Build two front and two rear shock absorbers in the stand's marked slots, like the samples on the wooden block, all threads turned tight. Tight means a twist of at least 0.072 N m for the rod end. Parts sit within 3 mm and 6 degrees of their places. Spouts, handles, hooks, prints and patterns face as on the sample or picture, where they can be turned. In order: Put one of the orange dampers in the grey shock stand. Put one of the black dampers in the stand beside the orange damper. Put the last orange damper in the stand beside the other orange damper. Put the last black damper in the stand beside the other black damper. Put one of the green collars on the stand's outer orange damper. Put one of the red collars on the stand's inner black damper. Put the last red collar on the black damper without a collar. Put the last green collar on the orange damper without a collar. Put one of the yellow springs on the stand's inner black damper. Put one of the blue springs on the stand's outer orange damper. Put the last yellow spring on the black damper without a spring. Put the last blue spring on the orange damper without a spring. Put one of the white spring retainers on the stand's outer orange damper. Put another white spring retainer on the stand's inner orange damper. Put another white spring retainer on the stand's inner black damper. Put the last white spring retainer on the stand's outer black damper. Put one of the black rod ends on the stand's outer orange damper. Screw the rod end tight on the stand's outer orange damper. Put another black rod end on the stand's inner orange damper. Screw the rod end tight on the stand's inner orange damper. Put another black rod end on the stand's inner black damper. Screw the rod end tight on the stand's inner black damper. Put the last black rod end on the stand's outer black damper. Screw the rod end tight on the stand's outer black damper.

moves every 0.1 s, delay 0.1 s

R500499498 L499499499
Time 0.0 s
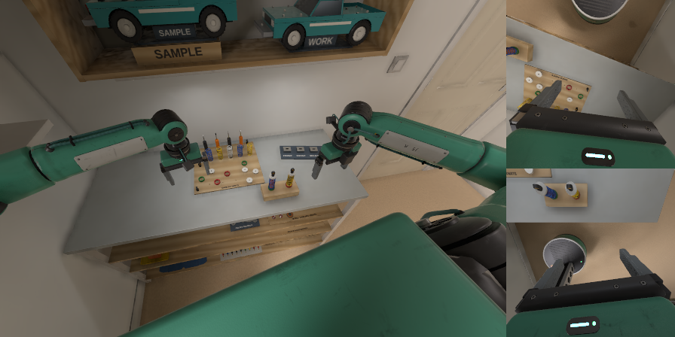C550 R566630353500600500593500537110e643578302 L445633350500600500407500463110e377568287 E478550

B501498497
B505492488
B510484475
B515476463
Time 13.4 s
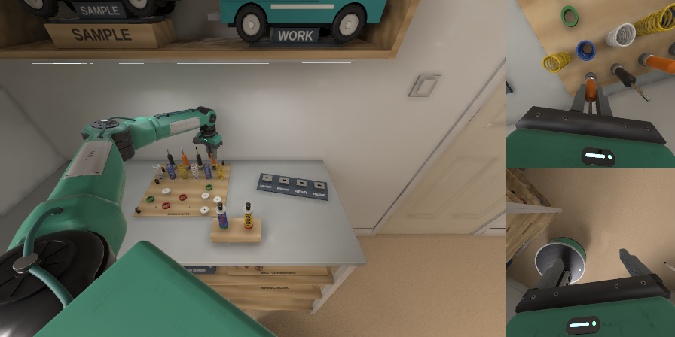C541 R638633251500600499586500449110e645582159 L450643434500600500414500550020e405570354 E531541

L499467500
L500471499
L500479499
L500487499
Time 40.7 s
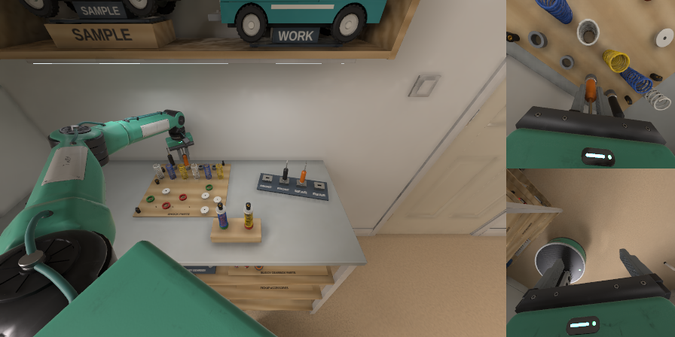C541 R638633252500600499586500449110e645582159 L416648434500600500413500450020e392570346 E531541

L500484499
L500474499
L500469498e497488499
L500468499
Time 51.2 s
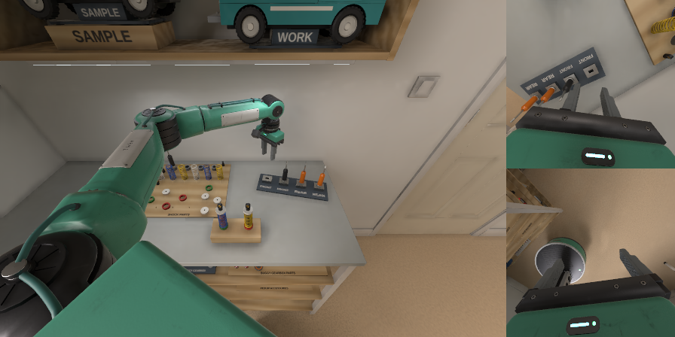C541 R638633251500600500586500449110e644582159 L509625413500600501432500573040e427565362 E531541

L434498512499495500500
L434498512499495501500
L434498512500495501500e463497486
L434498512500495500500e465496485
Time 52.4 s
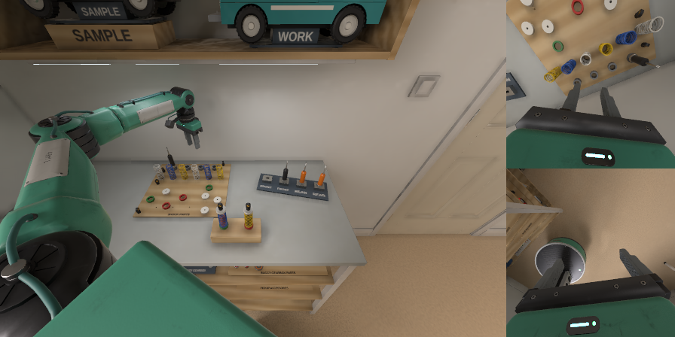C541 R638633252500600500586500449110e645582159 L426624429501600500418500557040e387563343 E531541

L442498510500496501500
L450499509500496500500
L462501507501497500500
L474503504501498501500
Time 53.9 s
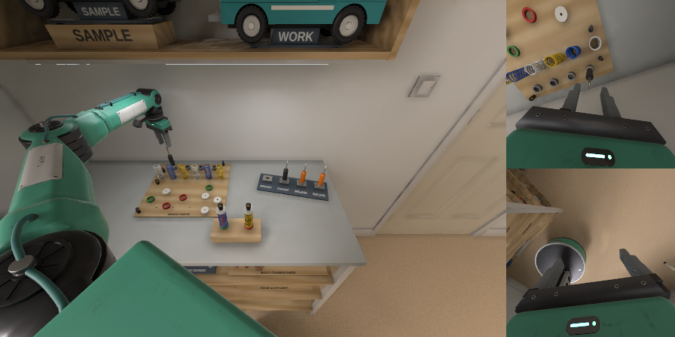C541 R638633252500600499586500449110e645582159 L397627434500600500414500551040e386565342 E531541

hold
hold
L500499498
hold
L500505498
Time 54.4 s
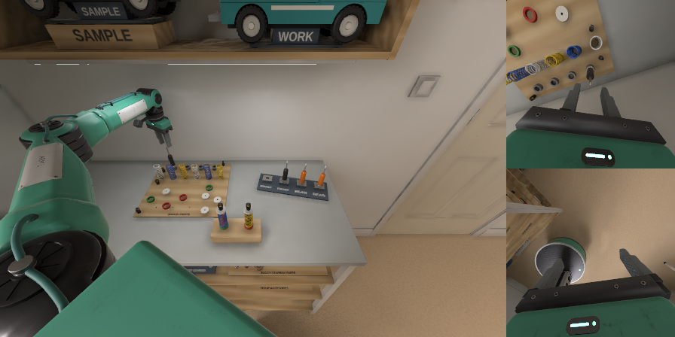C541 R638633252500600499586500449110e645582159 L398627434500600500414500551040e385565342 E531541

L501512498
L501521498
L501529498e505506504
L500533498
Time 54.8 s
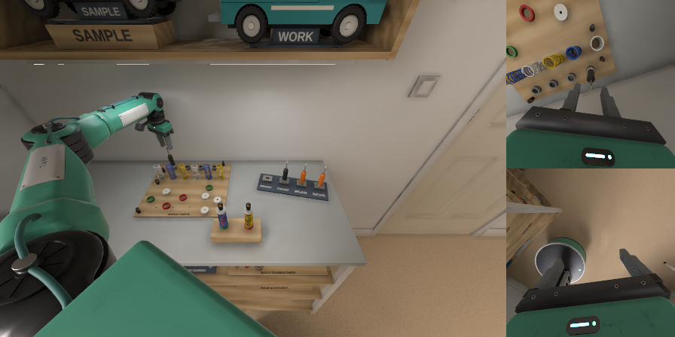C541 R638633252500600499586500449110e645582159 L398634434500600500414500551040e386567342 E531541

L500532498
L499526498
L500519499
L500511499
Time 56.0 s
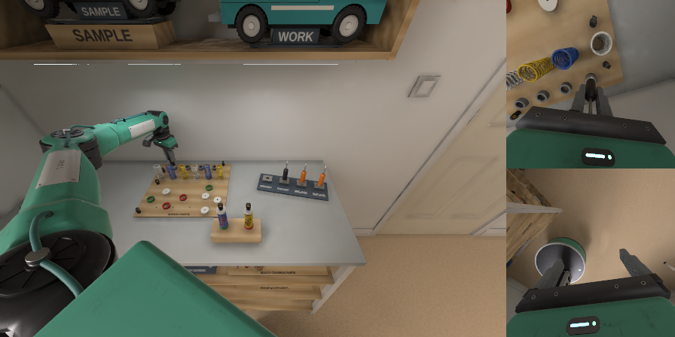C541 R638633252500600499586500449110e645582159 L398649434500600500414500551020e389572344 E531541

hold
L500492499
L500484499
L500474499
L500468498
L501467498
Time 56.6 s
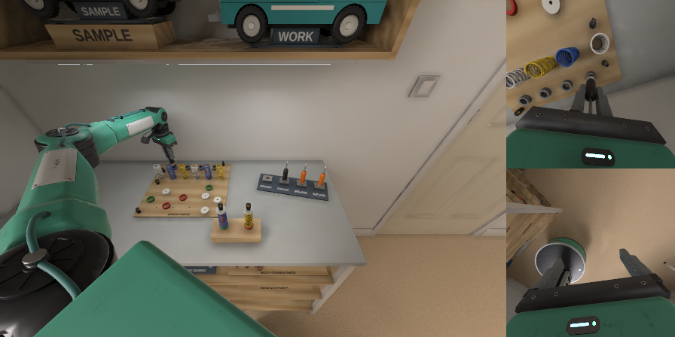C541 R638633252500600499586500449110e645582159 L398642434500600500414500551020e387569342 E531541

L500471499
L500479499
L500487499
L500493499
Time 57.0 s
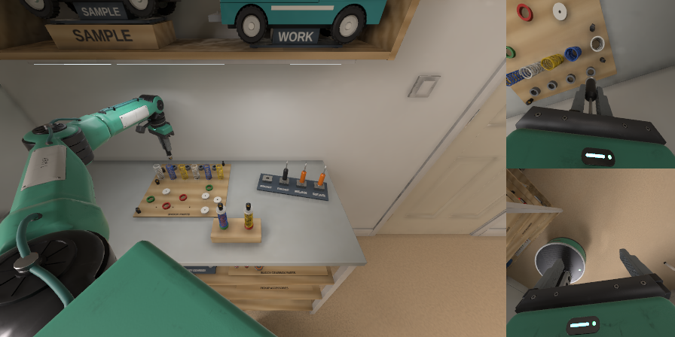C541 R638633252500600499586500449110e645582159 L398632434500600500414500551020e385566342 E531541

L500495499
hold
hold
hold
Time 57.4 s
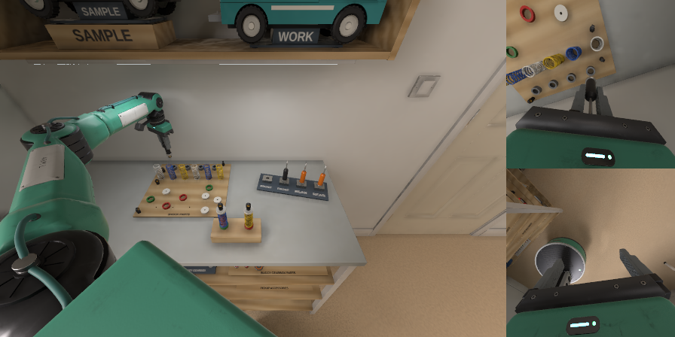C541 R638633252500600499586500449110e645582159 L398630434500600500414500551020e385566342 E531541

L503493499
L507487498e501494501
L518486496500503500500e501494500
L530489493500505500500e502496502
L546491490500507500500e504497504
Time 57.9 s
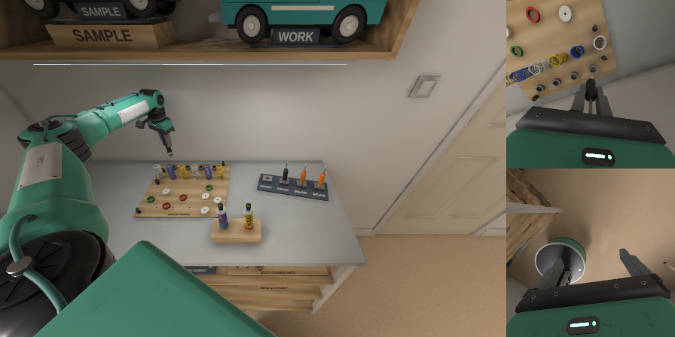C541 R638634252500600499586500449110e645582159 L403626433500600500415500553020e385564342 E531541

L557491489500509499500
L563491488500510499500
L565492487500510500500
L566494487500510500500
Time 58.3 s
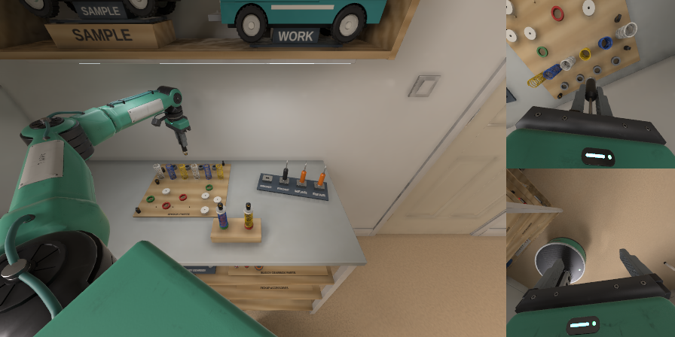C541 R638633252500600499586500449110e645582159 L427623429500600501423500563020e389563344 E531541

L565496487499510500500
L565499487499510499500e527498518
L566502487500510499500
L565505487500510500500
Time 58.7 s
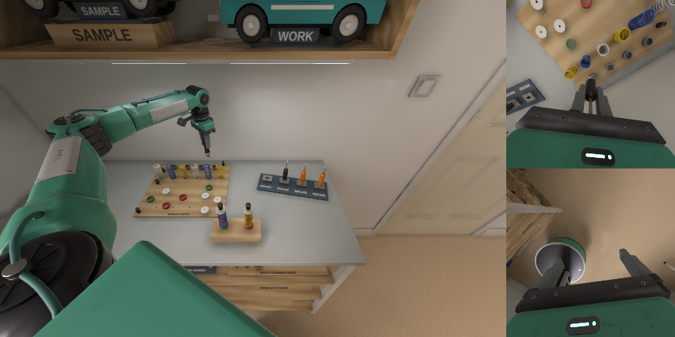C541 R638633252500600499586500449110e645582159 L455622424500600500433500574020e399563351 E531541

L564509487500510500500
L563513488500510499500
L563515488500510499500
L563517488500509500500e544507514
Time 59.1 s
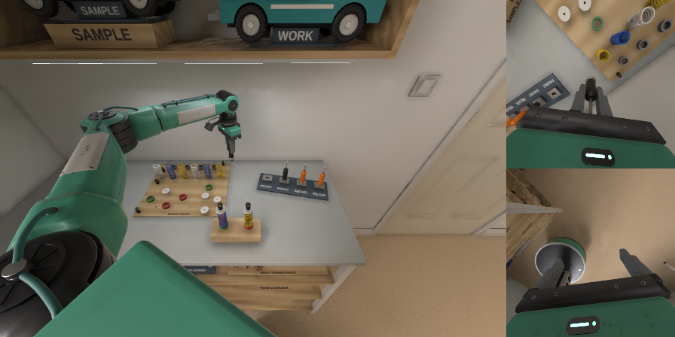C541 R638633252500600499586500449110e645582159 L482627419500600500444500583020e414567358 E531541

L561517488501509500500e546506513
L556515489501509499500e544509510
L549515490500508499500e541511507
L537514492500506500500e535508505
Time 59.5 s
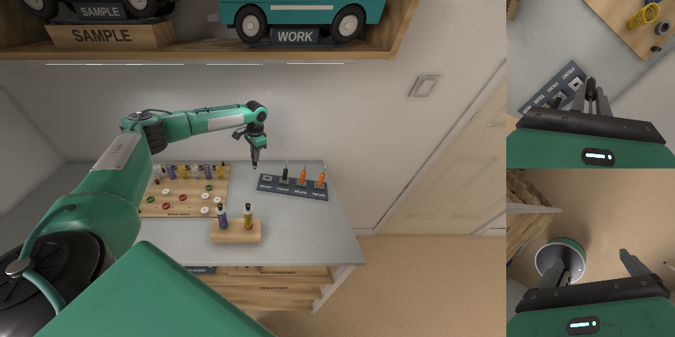C541 R638634251500600500586500449110e644582159 L507635415500600500456500590020e432571362 E531541

L526513494500504500500
L513510497
L504508498500501499500
L500505499
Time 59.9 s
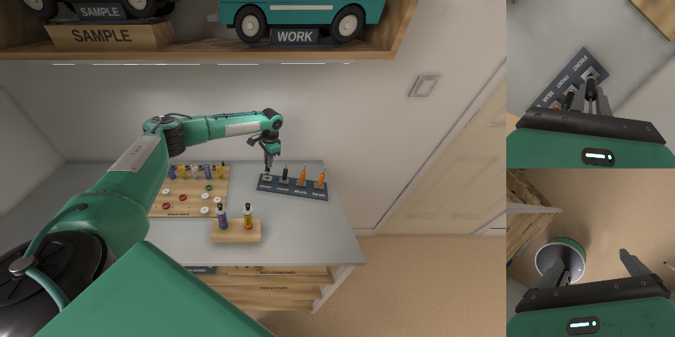C541 R638634251500600500586500449110e644582159 L517640413500600500460500592020e438573363 E531541

L499503499
hold
hold
hold
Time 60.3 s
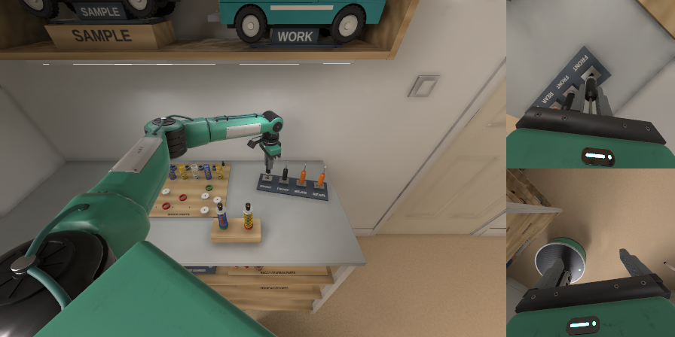C541 R638634251500600500586500449110e644582159 L517641413500600500461500592020e439573363 E531541

hold
hold
L498499500
L497499500
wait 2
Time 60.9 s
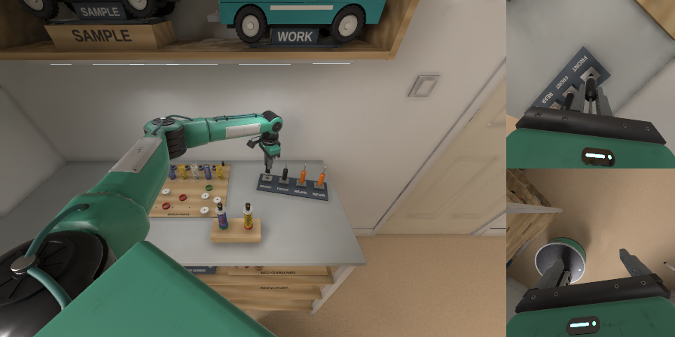C541 R638634251500600500586500449110e644582159 L516641413500600500461500592020e438573363 E531541

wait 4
L499500499
L499502498
L499504498
L499504499
L499504499
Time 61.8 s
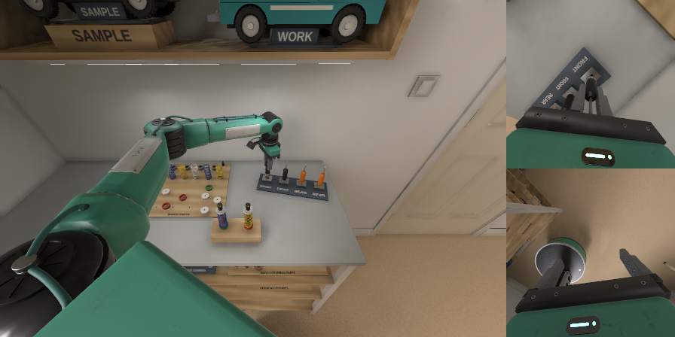C541 R638634251500600500586500449110e644582159 L516643413500600500461500592020e438574363 E531541

L499504499
L499504499
L499504500
L499504499
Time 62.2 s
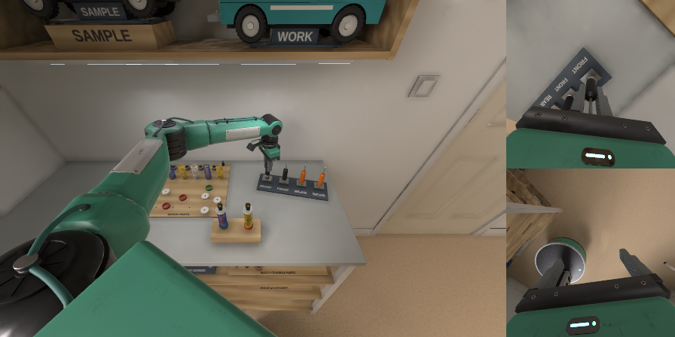C541 R638634251500600500586500449110e644582159 L516645413500600500461500592020e438575363 E531541

L499504499
L499504499
L499504499
L499504499
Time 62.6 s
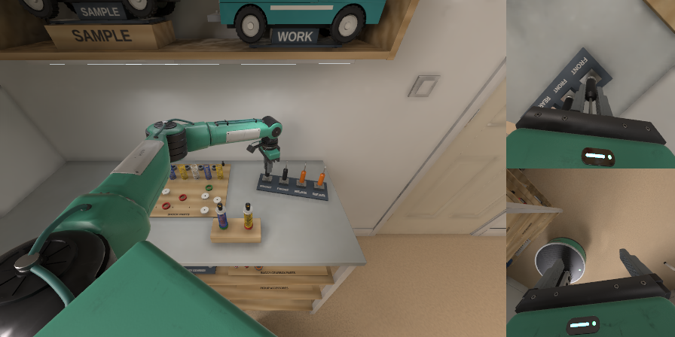C541 R638634251500600500586500449110e644582159 L516647413500600500461500592020e439576362 E531541

L499504500
L499503500
hold
hold
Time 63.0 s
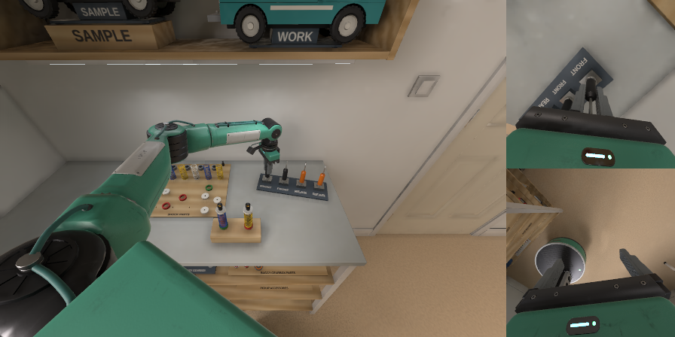C541 R638634252500600500586500449110e644582159 L516649413500600500461500592020e439577363 E531541

hold
L499499500
hold
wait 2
L499500499500500500520
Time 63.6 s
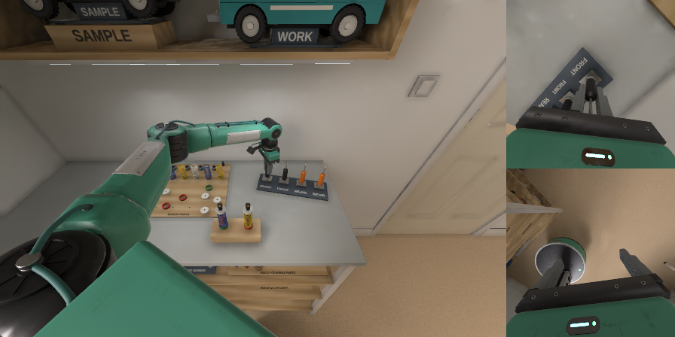C541 R638634251500600500586500449110e644582159 L516648413500600500461501592020e439577362 E531541

hold
L499499499
hold
hold
hold
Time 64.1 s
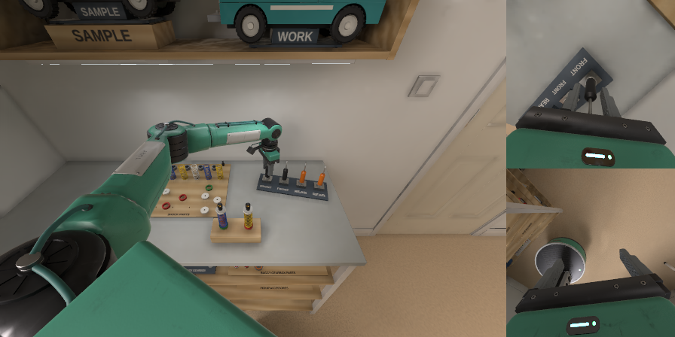C541 R638634251500600500586500449110e644582159 L516649413500600499461501592040e439577362 E531541

L493498498501505501500
L484497496501512503500
L470495494501523506500
L459494492501533509500
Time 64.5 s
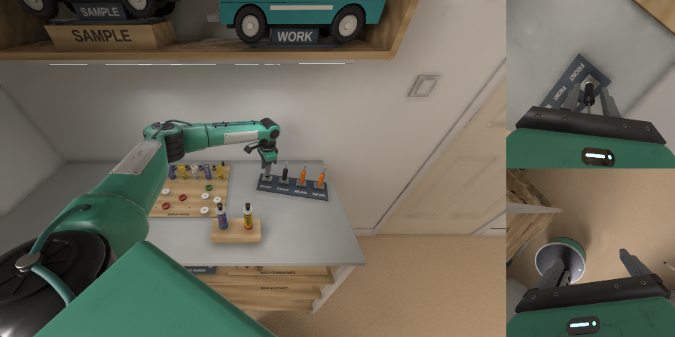C541 R638634251500600500586500449110e644582159 L510648411496600501478498597040e434576362 E531541

L452493491502539510500
L450494490502541510500e464485494
L449495491502542510500
L450496492504542510500
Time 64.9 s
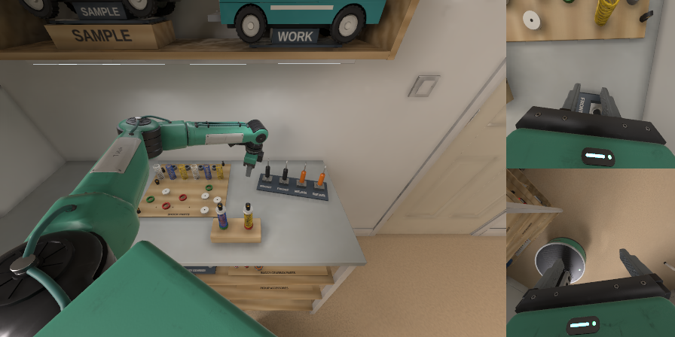C541 R638633251500600500586500449110e644582159 L490645408484598511536496593040e418570359 E531541

L451499492505542509500
L452502492507542508507
L452505492508542507500
L454507492509542506500
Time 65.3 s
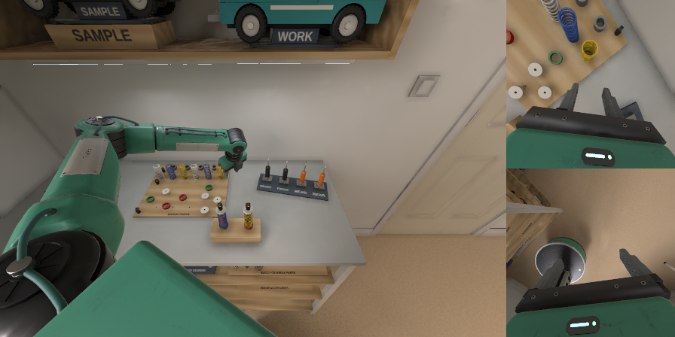C541 R638633252500600500586500449110e644582159 L470646405485594530584496555047e397568350 E531541

L455508492510542505500
L458509492510540504500
L465510493508533503500
L474510494506525503500
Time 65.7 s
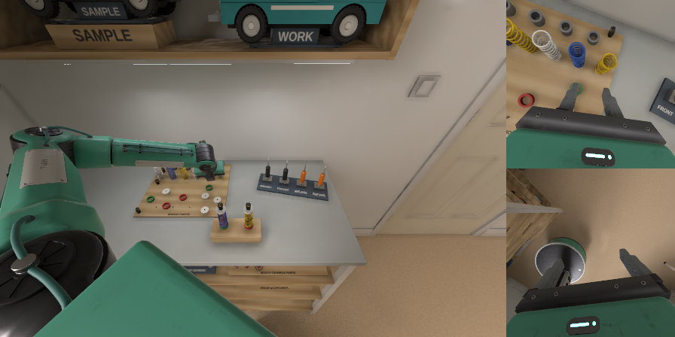C541 R638633252500600500586500449110e645582159 L453651402501588547600498501047e377566334 E531541

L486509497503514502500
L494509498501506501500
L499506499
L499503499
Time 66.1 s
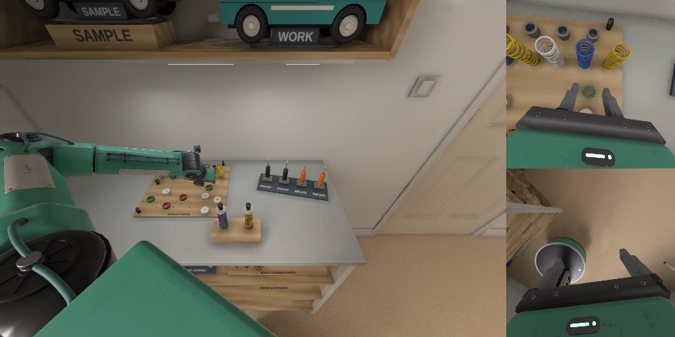C541 R638633252500600499586500449110e645582159 L449654401506587549599500488047e374566331 E531541

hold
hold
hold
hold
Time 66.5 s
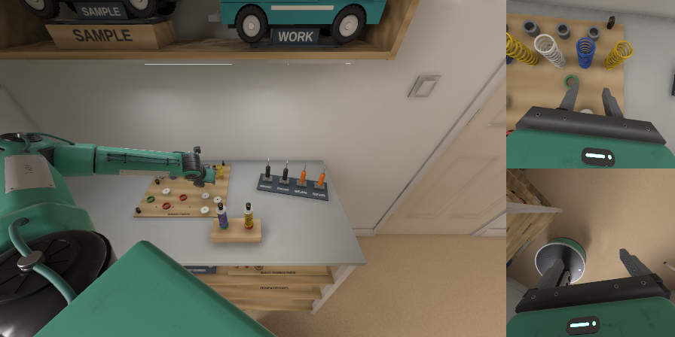C541 R638633252500600500586500449110e645582159 L449655401506587549599500488047e374566331 E531541

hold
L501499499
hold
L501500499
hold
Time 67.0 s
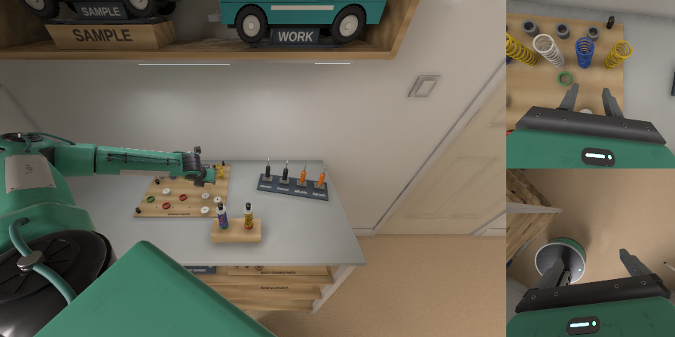C541 R638633252500600500586500449110e645582159 L449655401506587549599500488047e374566331 E531541

hold
hold
L494499502
L488499506
L481499510
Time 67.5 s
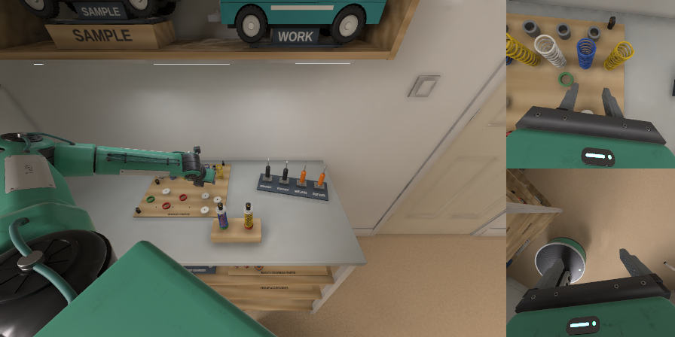C541 R638633252500600500586500449110e645582159 L447655402506587549599500488047e373566330 E531541

L476499512501500499500
L476499512
L481498510
L488498507
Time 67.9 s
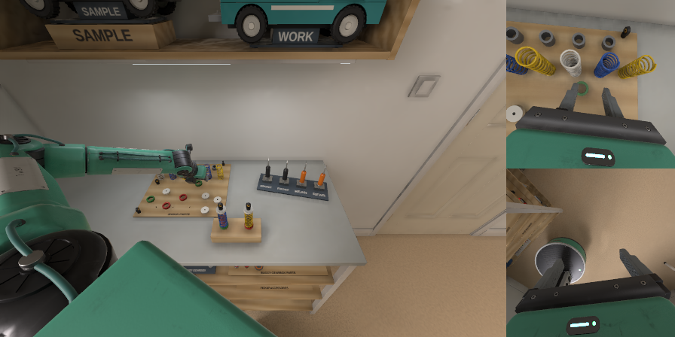C541 R638633252500600500586500449110e645582159 L438655407507587550599500488047e371565327 E531541

L492499504
L496499501
hold
hold
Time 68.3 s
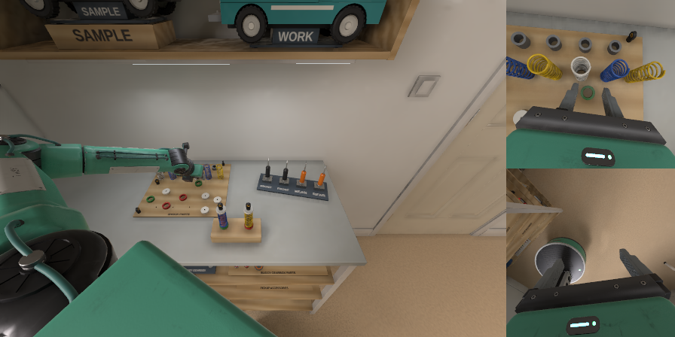C541 R638633252500600500586500449110e645582159 L436655409506587550599500488047e370565326 E531541

hold
L498506500
L497512500
L497515500
L498514499e505500507
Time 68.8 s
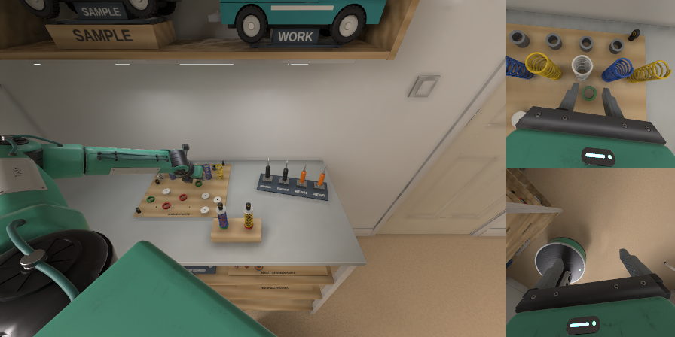C541 R638633252500600500586500449110e645582159 L435658409506586550599500488047e371566327 E531541

L499509499
L500503499
L500501498
hold
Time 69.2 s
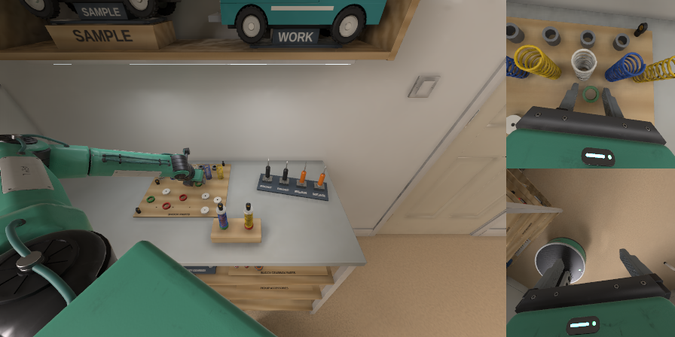C541 R638634252500600500586500449110e645582159 L435662409506586550599500488047e372566328 E531541

hold
L500499500500501500460
L500499500500501500460
L500499499500500500464
hold
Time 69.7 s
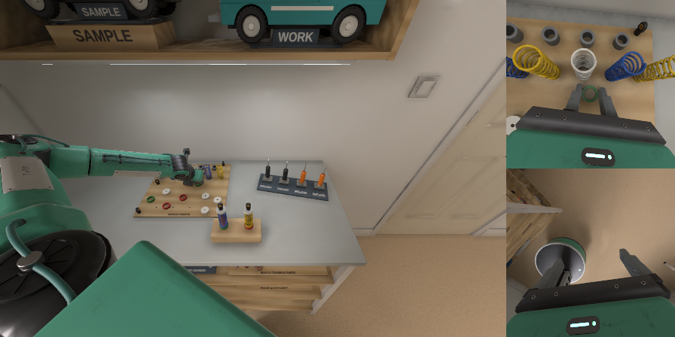C541 R638634252500600499586500449110e645582159 L435662409507587550599500487032e372566328 E531541

hold
hold
L500492499
L503486498
L513484496
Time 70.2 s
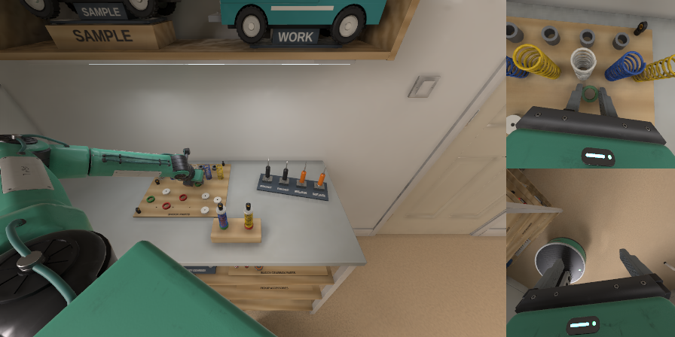C541 R638634252500600499586500449110e645582159 L435660409507587550599500487032e371565328 E531541

L525486493
L540485489
L551483486
L557481484
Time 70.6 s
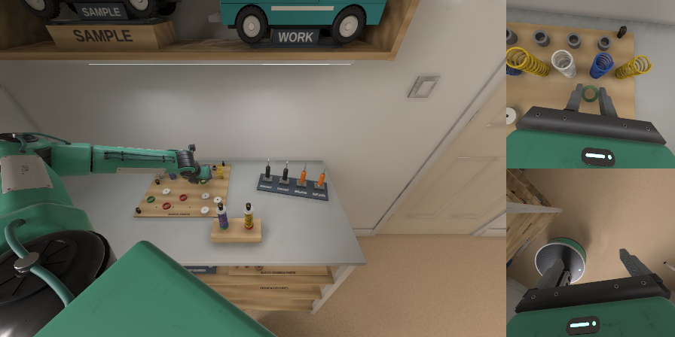C541 R638634252500600499586500449110e645582159 L448654406507587550599500487032e376566333 E531541

L559479484e529500528
L559480484
L560480485
L561481485
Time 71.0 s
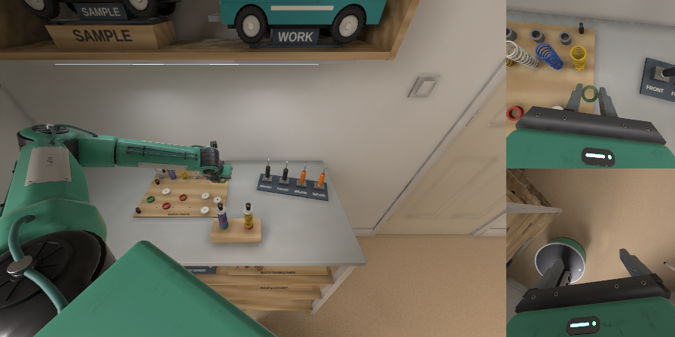C541 R638634252500600499586500449110e645582159 L473646399506586550599500487032e389566344 E531541

L561480488
L562480491e551497529
L562481494
L562482496
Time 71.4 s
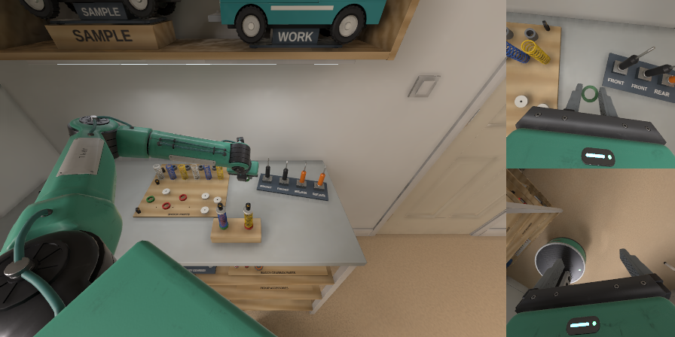C541 R638634252500600499586500449110e645582159 L499638395506587550599500487032e409566356 E531541

L562482498
L562482501
L562483504e561495512
L563483506e563493509
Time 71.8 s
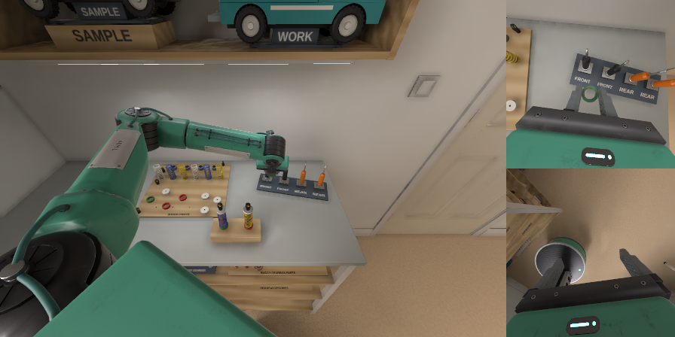C541 R638634252500600500586500449110e644582159 L525631395506587550599500487032e434565363 E531541

L562483508
L562484509
L561482510
L555485508
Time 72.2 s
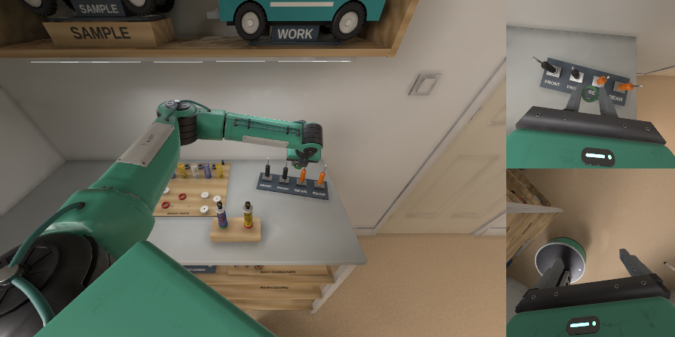C541 R638632251500600499586500449110e644581159 L552623398506587549599500487032e460561363 E531541

L549487508
L539491507
L529497505
L516509503
